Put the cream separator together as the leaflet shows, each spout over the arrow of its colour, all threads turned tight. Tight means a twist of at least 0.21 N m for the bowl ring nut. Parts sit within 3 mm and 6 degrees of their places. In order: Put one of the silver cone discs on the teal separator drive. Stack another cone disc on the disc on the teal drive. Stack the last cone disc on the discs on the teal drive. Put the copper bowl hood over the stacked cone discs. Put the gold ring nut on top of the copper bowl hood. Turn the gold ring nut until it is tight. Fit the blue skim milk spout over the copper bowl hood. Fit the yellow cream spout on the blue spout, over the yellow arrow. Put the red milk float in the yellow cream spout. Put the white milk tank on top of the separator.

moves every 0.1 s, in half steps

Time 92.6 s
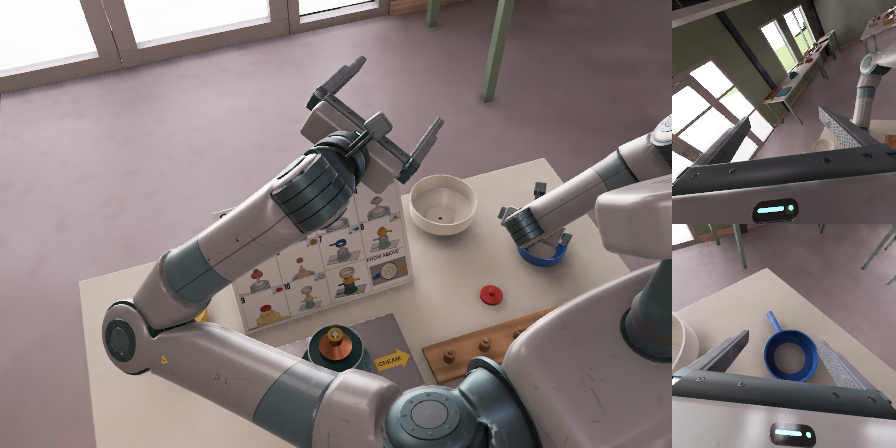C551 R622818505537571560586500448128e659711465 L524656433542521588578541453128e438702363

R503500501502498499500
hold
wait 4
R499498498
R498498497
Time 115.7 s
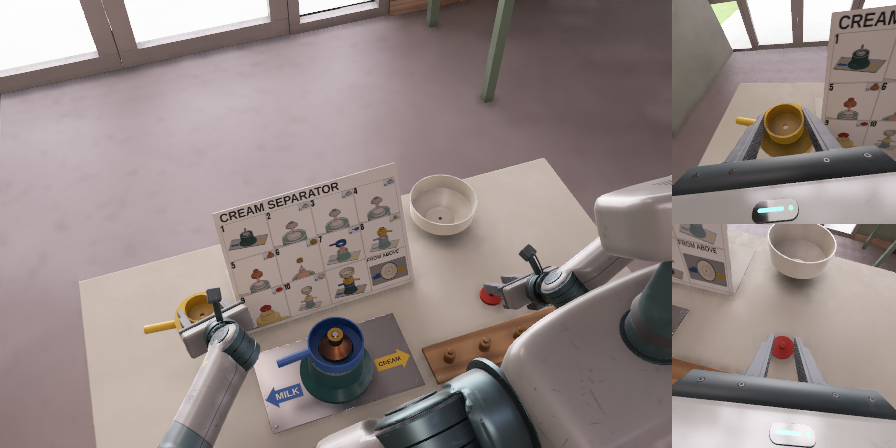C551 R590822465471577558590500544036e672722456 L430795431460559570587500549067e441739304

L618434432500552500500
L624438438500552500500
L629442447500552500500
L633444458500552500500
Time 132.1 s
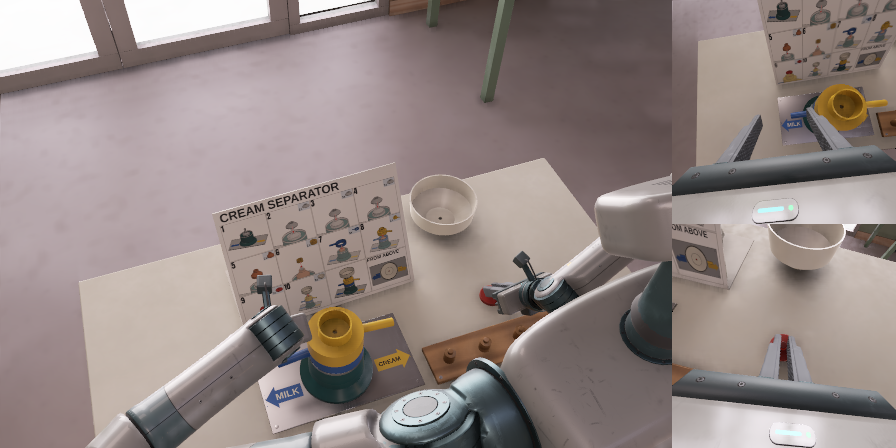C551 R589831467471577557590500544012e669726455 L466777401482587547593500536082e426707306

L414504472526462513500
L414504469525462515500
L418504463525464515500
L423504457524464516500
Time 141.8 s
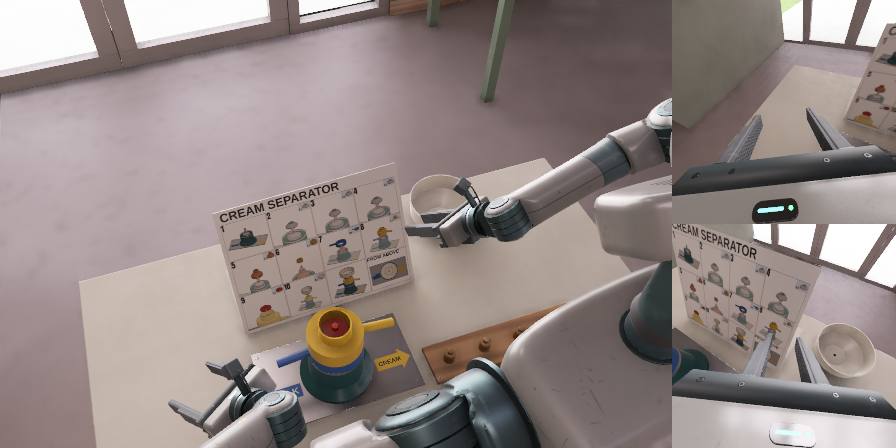C551 R545788484445567551572506569042e656706467 L435779381434557548559500581082e430711287

R589526615507520508500
R591528614507522508500
R591528614507522508500
R591528614506522506500
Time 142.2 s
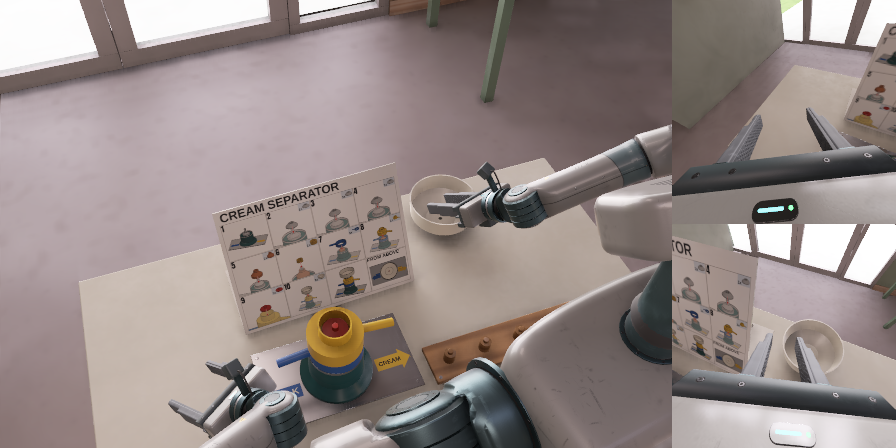C551 R559793503449562559579507560042e668708463 L436779381434557548559500581082e430711287

R589530612506520506500e530516484
R588534613508520505500e524518486
R586536610508520505500e517524485
R581538601508520505500e510530485
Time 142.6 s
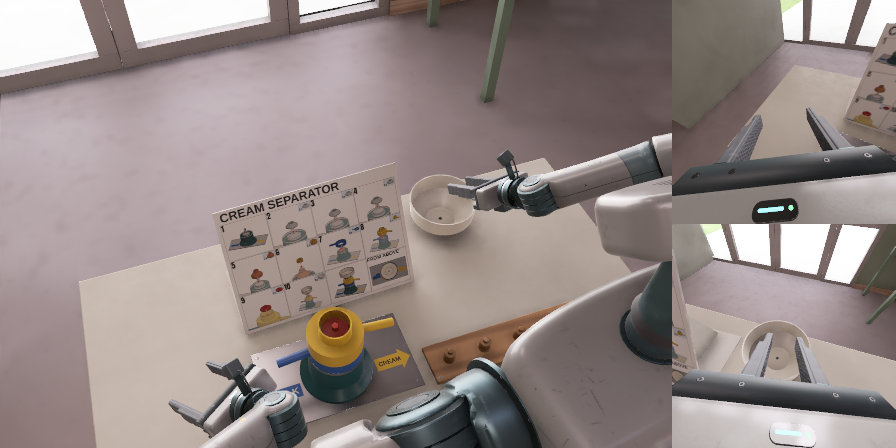C551 R574799523455559567586508551042e673711461 L436779381434557548559500581082e430711287

R565534578506516506500
R546530554505512504500
R526520529
hold
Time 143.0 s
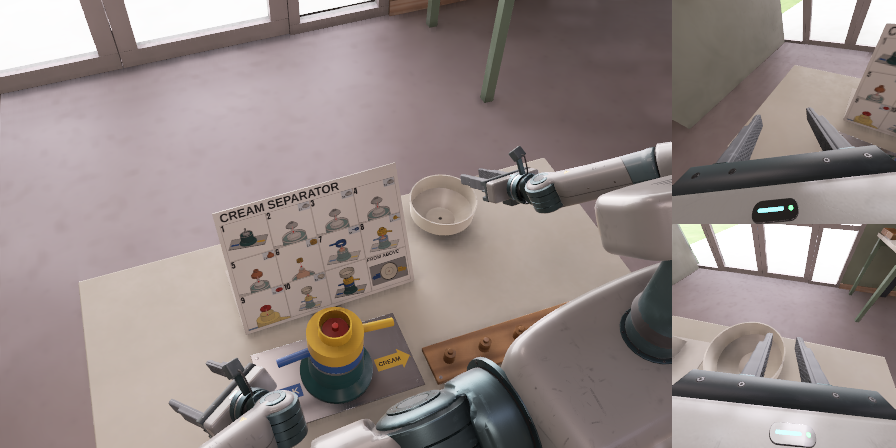C551 R583805534458556572589509545042e674716459 L436779381434557548559500581082e430711287

hold
hold
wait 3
R498498497
hold
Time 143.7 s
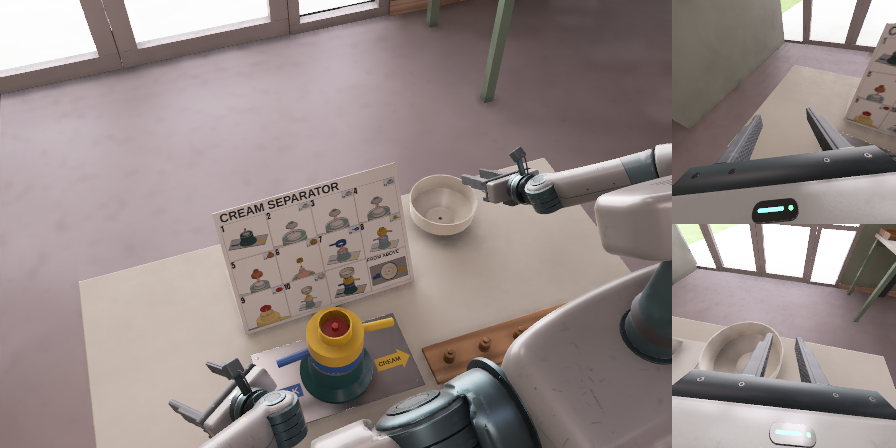C551 R583805534459556572589509544042e673716458 L436779381434557548559500581082e430711287

hold
hold
hold
R494514510
R488530519
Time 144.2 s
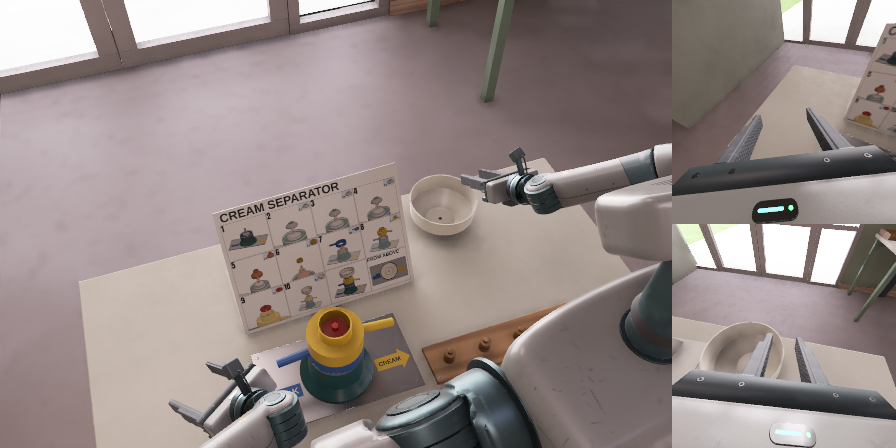C551 R582806535459556572589509544042e673717459 L436779381434557548559500581082e430711287

R488546519
R493550511
R499550503
R501544497
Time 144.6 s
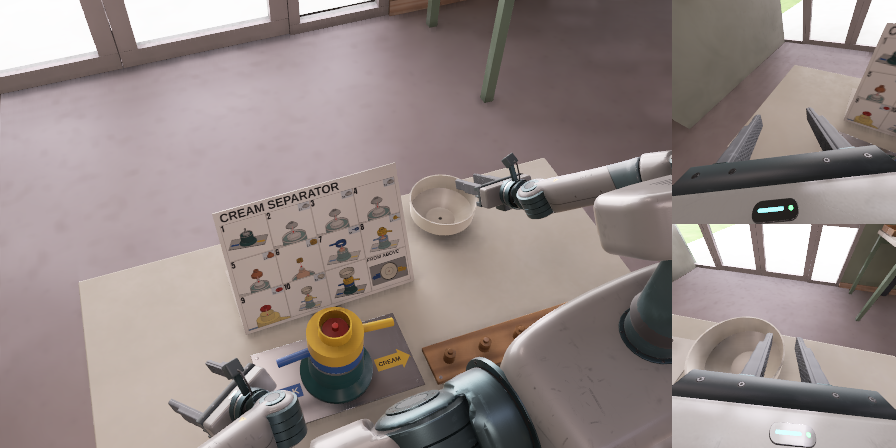C551 R581814537459556572589509544042e668723458 L435779381434557548559500581082e430711287

R503530498
R502518499
R501510497
R501508497
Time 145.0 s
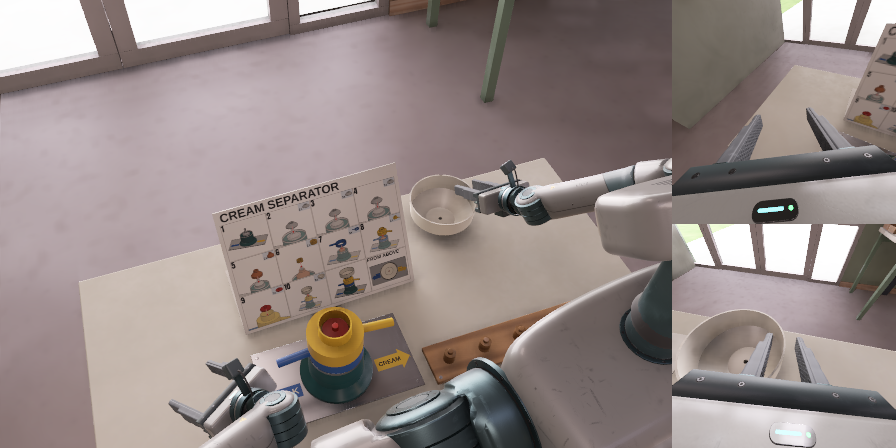C551 R581818537459556572589509544042e666726457 L436779381434557548559500581082e430711287

hold
R502500499
hold
R502498499500500500460
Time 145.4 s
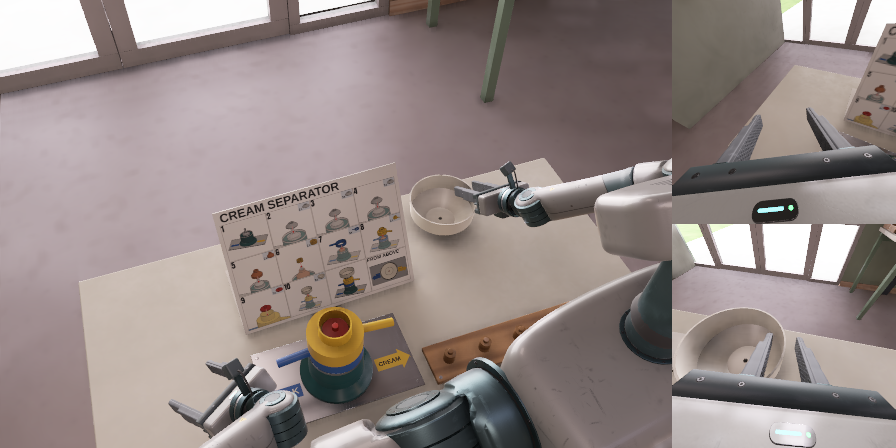C551 R581819537459556572589509544042e666727456 L436779381434557548559500581082e430711287

R502498499500500500460
R502498499500500500463
hold
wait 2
R505474492
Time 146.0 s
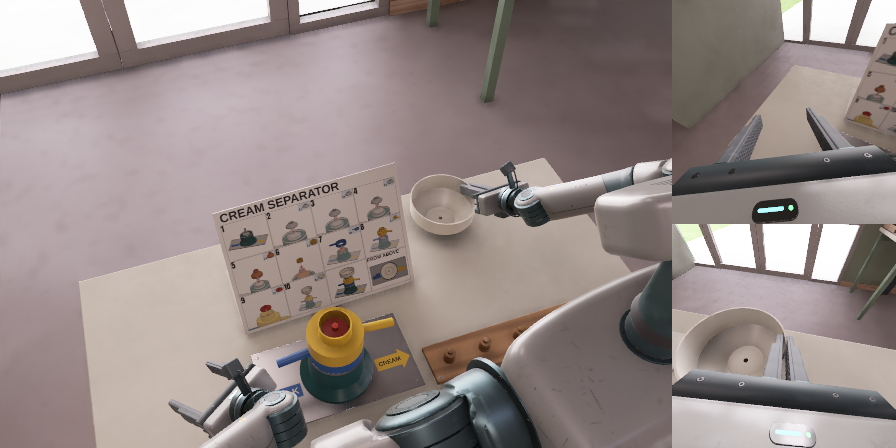C551 R581819537459556572589509544006e666727456 L436779381434557548559500581082e430711287

R512452481500496500500
R527434456501490502500
R544430425501486502500
R550428401501482502500
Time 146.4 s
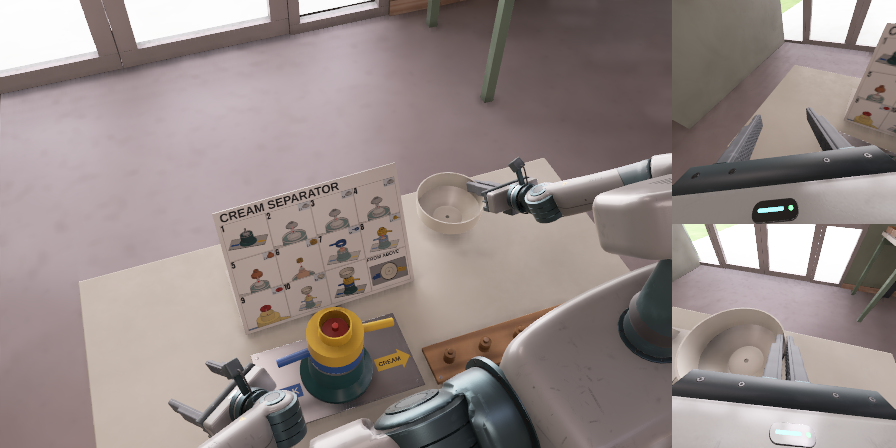C551 R584811531456556570587508548006e675720456 L435779381434557548559500581082e430711287

R547428386501482502500e602442472
R532430377498480501500
R515432372498480501500
R492430372498480501500
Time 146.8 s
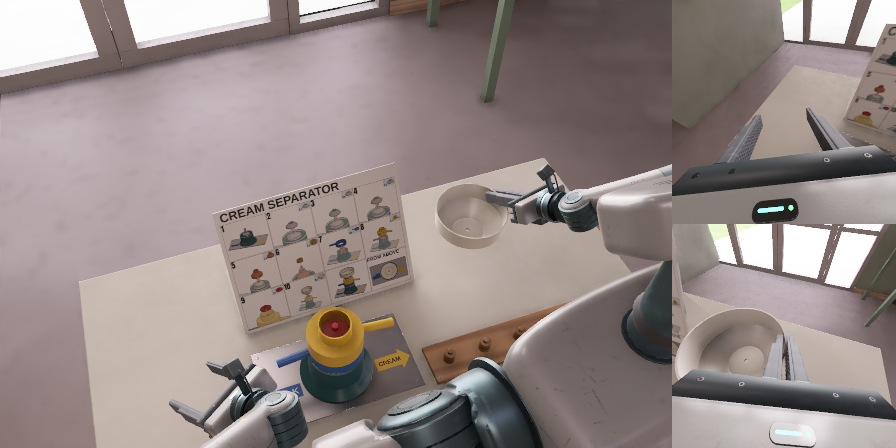C551 R591799512449556565582508557006e691710452 L436779381434557548559500581082e430711287

R470430374501480502500
R446430381501480502500
R429432388501480502500
R414434398499482503500
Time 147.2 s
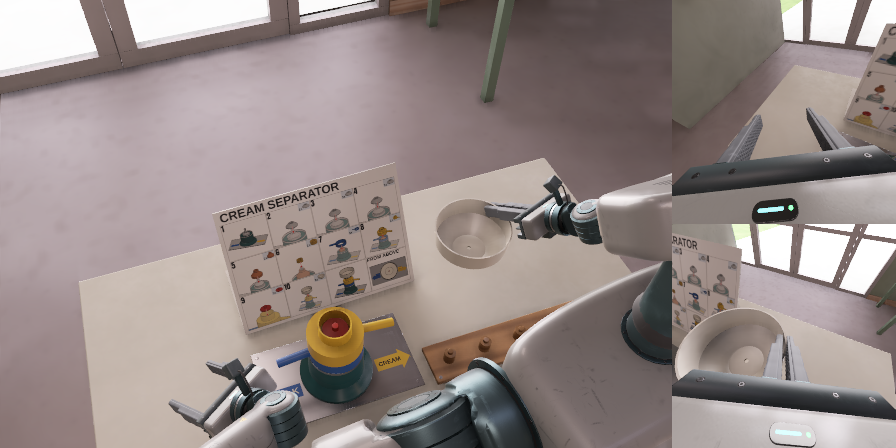C551 R584788492442556559575507566006e695706450 L436779381434557548559500581082e430711287

R402438405498482501500
R394442412498482501500e432498542
R388446417498482501500e419498548
R384448422498482501500e407502548
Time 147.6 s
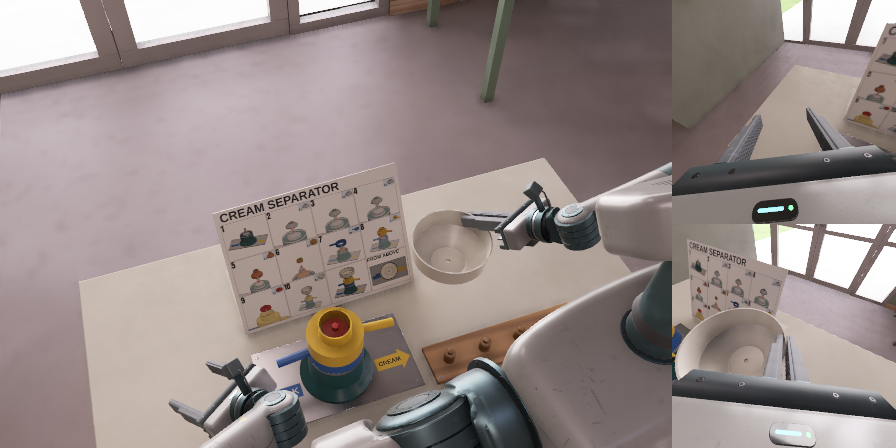C551 R567779477436556553568508573006e686706456 L436779381434557548559500581082e430711287

R382450426501482502500e396502548
R380452427499480503500e391500544
R380454427499480503500
R378456428498482501500
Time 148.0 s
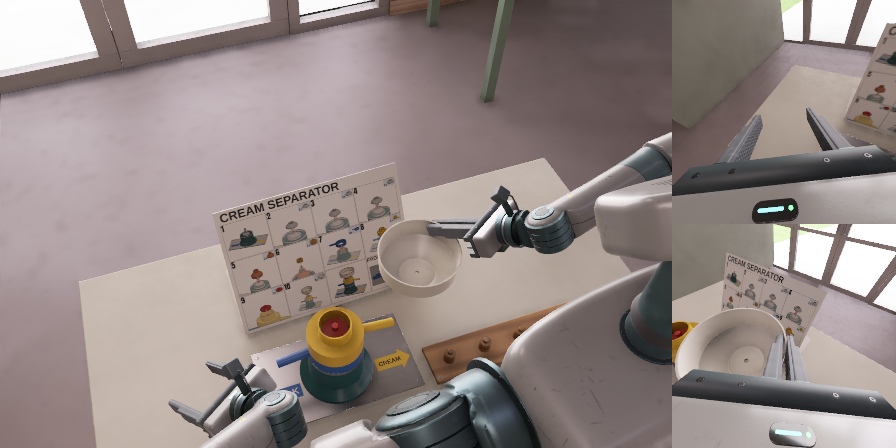C551 R546771465431556546560508580006e668707464 L435779381434557548559500581082e430711287

R378460428498482501500
R377462429498482501500
R377466426499482503500
R378472423499482503500
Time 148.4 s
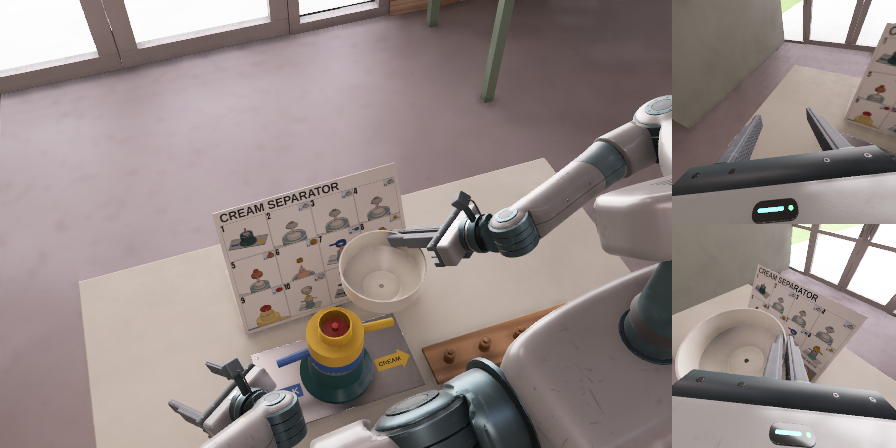C551 R525765453427556538551508586006e646706468 L435779381434557548559500581082e430711287

R381478421501482502500
R393494426500484500500
R410508435498486501500
R442522453498490501500
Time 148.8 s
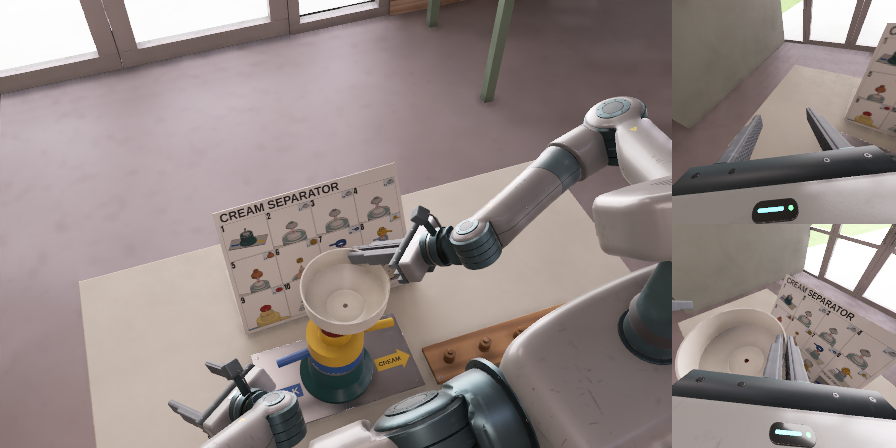C551 R506764441423556532543508590006e625708468 L435780381434557548559500581082e430711287

R470526473
hold
R502508496
R503500498498498501500
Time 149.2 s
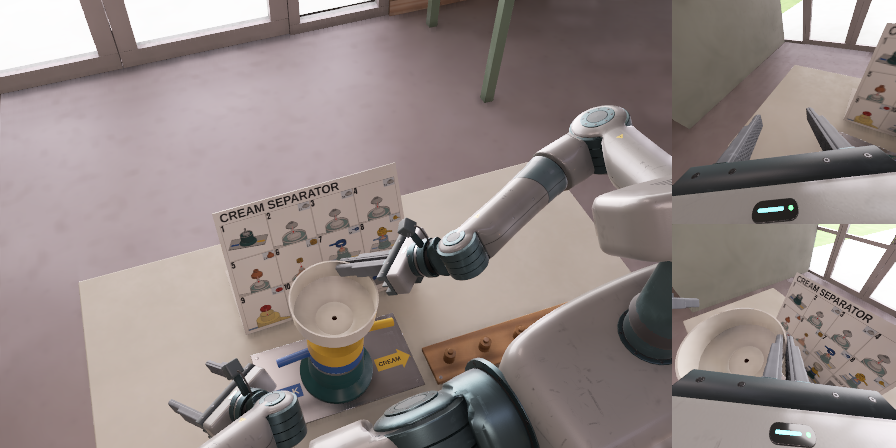C551 R502767438422556530541508591006e621711466 L435779381434557548559500581082e430711287

hold
hold
R502498499500500500500
hold
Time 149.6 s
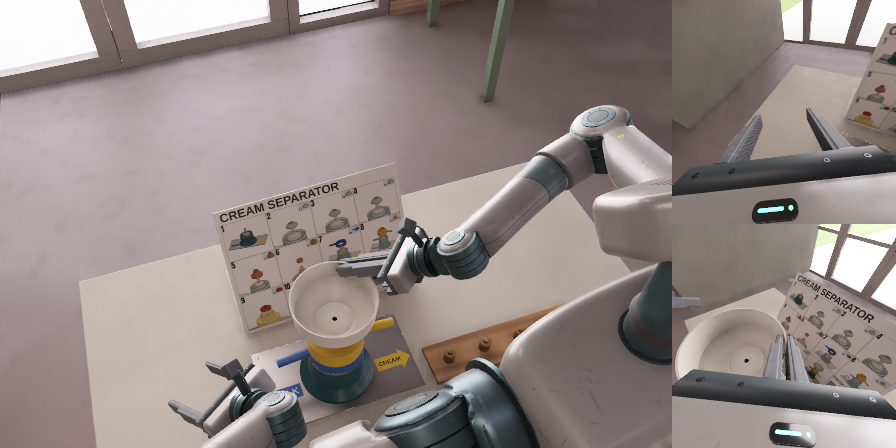C551 R502768437422556529540508591006e621711466 L435779381434557548559500581082e430711287

R503496498497500502500
R503498498
R503504498
R503510498
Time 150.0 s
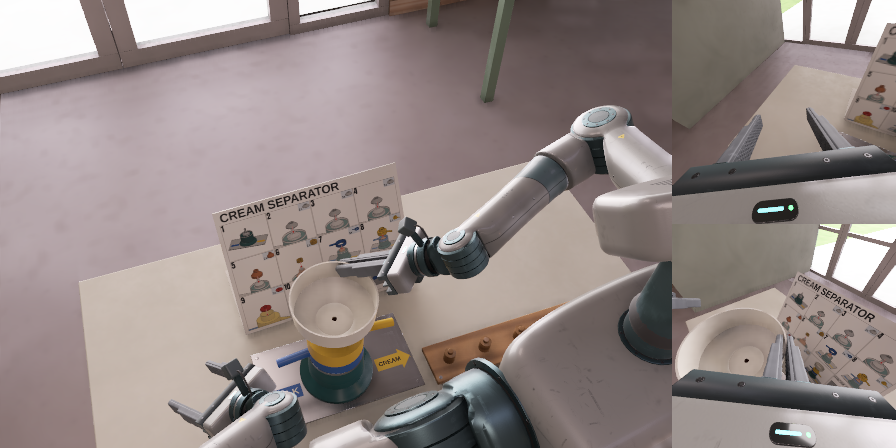C551 R502768437422556528540509591006e622711466 L435779381434557548559500581082e430711287

R503512498
R503512498
R503512498
R503510498
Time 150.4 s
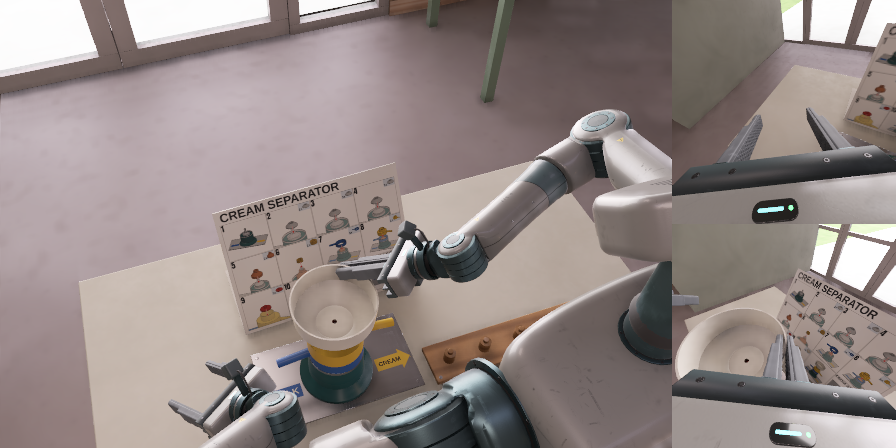C551 R502770437422556528540509591006e622713466 L435779381434557548559500581082e430711287

hold
hold
R503500498500500500522
hold
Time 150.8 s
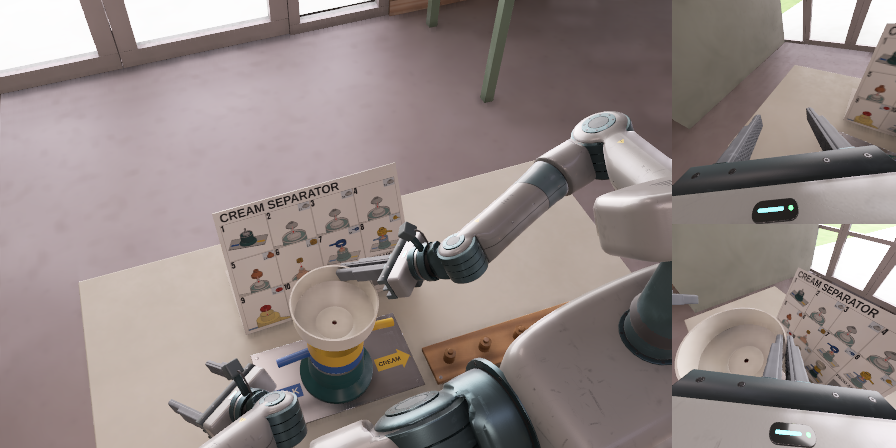C551 R502771437422556528540510591018e622714466 L435779381434557548559500581082e430711287

hold
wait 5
R504498500
hold
hold
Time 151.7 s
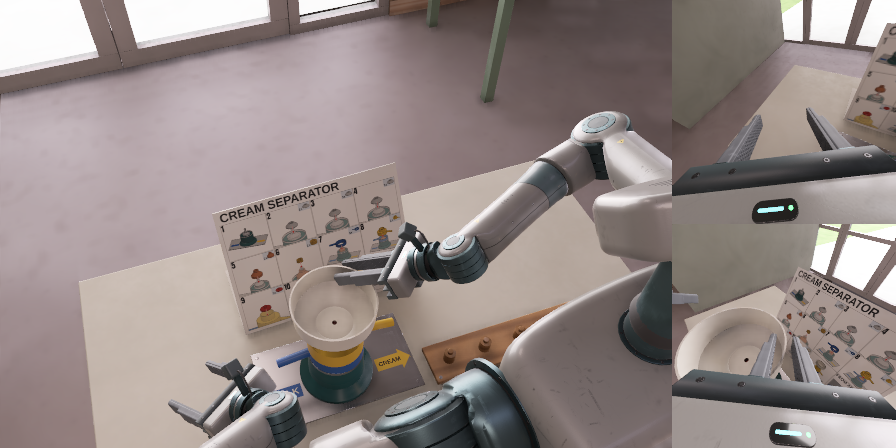C551 R502771437422556528540510591028e623714466 L435779381434557548559500581082e430711287

hold
R503472501
R503448501
R508434505502504499500
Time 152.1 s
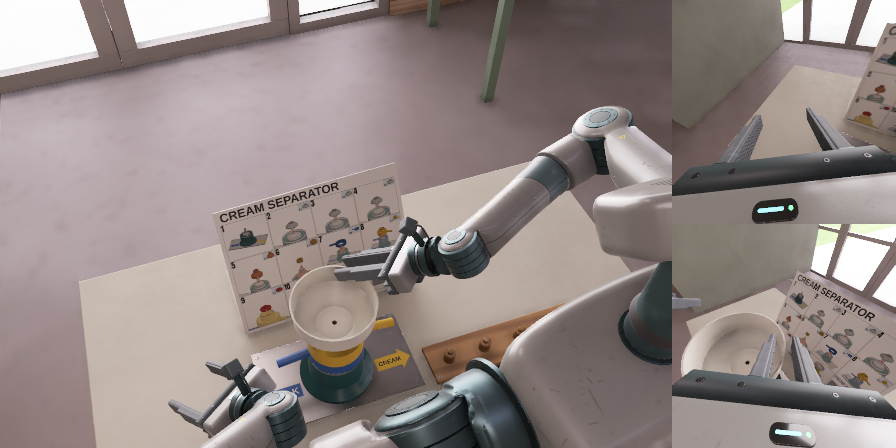C551 R502766438422556528540510591028e622711466 L435779381434557548559500581082e430711287

R519438512502508499500
R543452533503516498500
R566468556505522497500e539472512
R587482576507528496500e555476511
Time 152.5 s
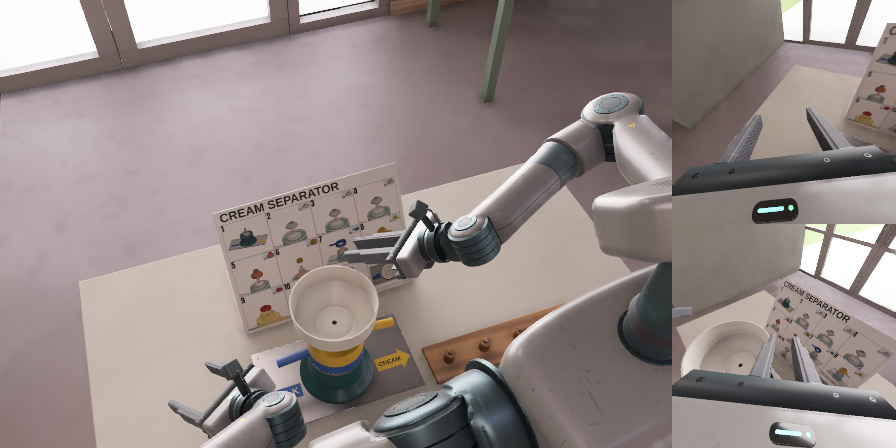C551 R509759444426556537548507587028e625705469 L435780381434557548559500581082e430711287

R598492584508530493540e562484507
R599500585508532493540e566492505
R595504578508530493540e559494502
R578506565506526494540e549498501
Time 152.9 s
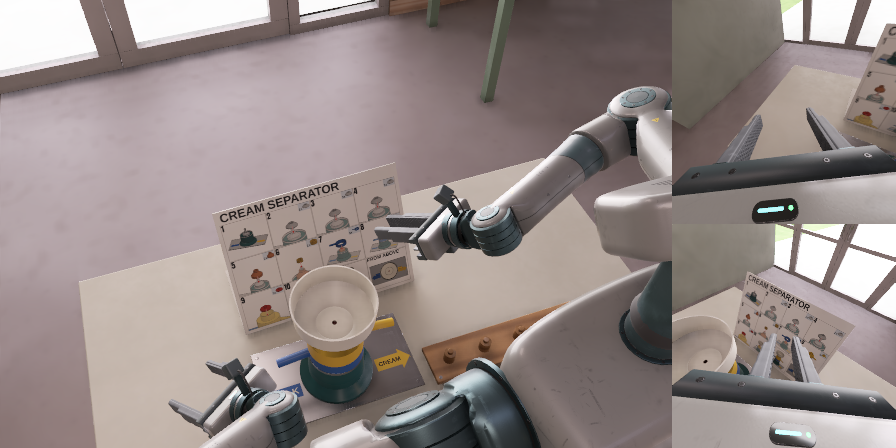C551 R525759458436557551563502578028e636703470 L436779381434557548559500581082e430711287

R561504548504520495540e537500499
R537502527503512498540e521500499
R519500512502506499500
hold
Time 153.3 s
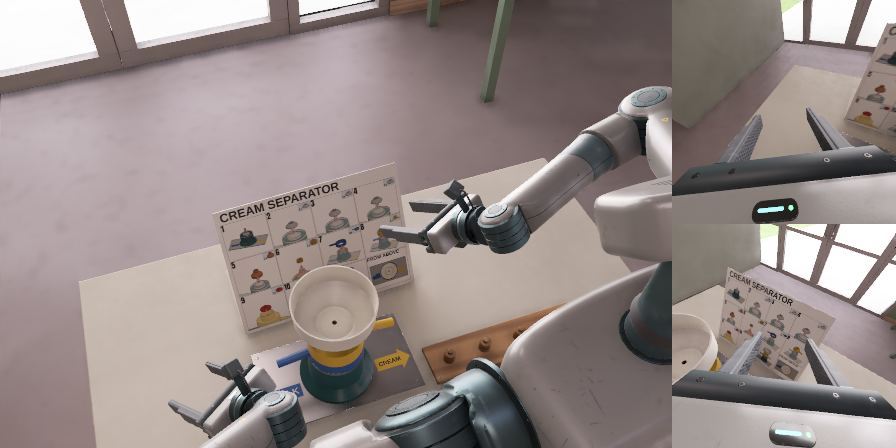C551 R531760463440557556568500573080e641703470 L435779381434557548559500581082e430711287

hold
hold
hold
hold
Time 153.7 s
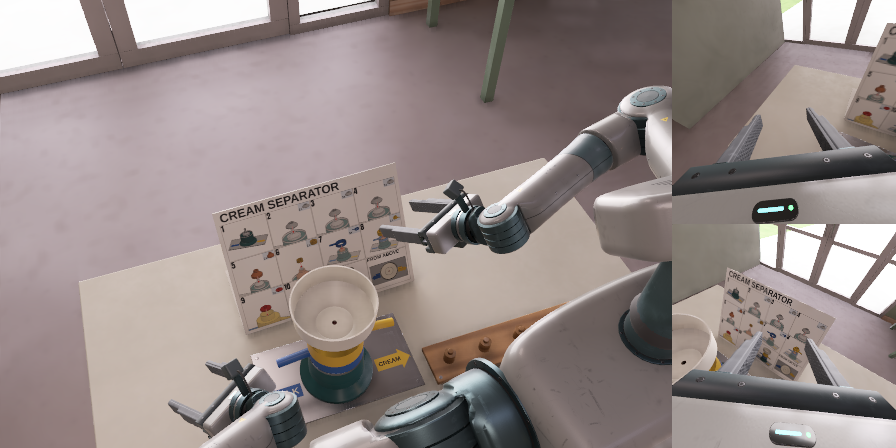C551 R531760463440557556568500573080e641703470 L435779381434557548559500581082e430711287

hold
hold
hold
hold
